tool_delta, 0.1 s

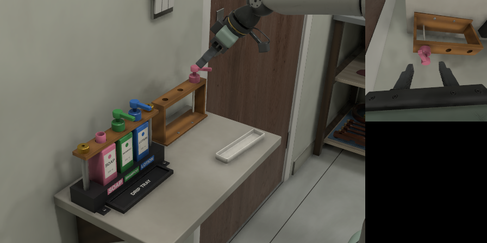R 71 554 1302, -58 79 22, -35 0 -94, 52. Camera 742, 1 50 87, 100 -2 0

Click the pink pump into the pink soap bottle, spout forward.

R511499514500500500500
